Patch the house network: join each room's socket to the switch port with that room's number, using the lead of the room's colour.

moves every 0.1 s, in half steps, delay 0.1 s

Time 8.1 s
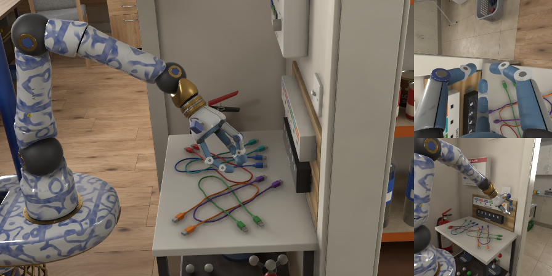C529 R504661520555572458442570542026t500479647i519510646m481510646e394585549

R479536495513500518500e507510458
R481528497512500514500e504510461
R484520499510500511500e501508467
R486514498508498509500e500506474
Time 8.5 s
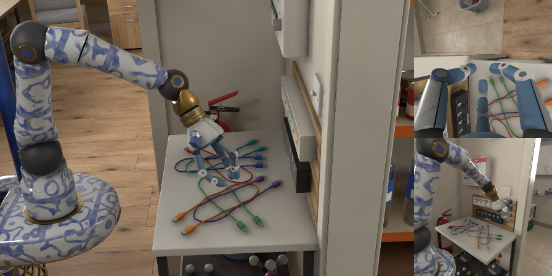C529 R499670520546582465434557548026t500479647i519510646m481510646e395587538

R490510500507498507500e499504480
R494506499e500504486
R496502501502500502500
hold
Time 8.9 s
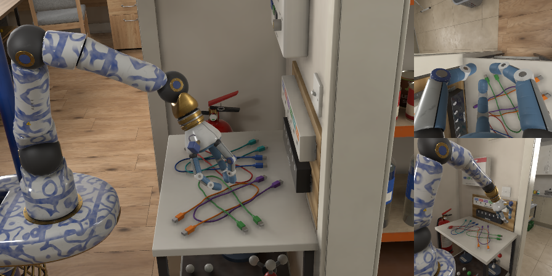C529 R497671520543584468432554550026t500479647i519510646m481510646e395587535

hold
R500498502
R505486515500496500500
R509476533500490500500
R516498560500478498500
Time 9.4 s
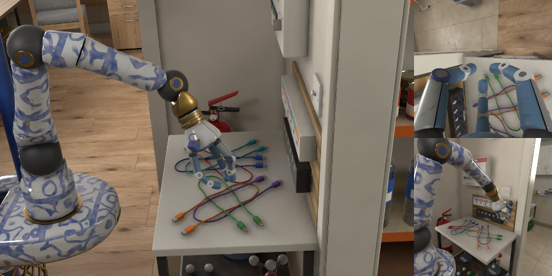C529 R497670521543585469431553549026t500479647i519510646m481510646e395587535

R522530584497464496500
R524546589497456496500
R524548583499450496500
R521548578501448494500
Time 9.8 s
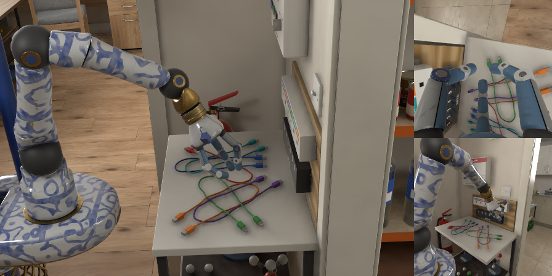C529 R502674538551583479422555530026t500479647i519510646m481510646e398588535

R520548576501448494500
R522546573501448494500
R522546571501446494500
R522546573503446493500
